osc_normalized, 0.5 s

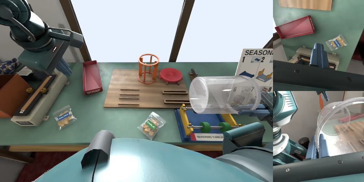R 195 -390 186, 27 96 -3, 96 -27 4, 4. L 444 129 256, 34 0 -94, -85 43 -30, 0. Base. Head -15 48. Camera 105 -20 480, 65 -17 -74, -26 -97 0

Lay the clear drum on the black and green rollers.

[-0.174, -0.069, 0.003, 0.038, 0.038, -0.001, 1.00, 0.000, 0.000, 0.000, 0.000, 0.000, 0.000, 1.00, 0.000, 0.000, 0.000, 0.000, 0.000]
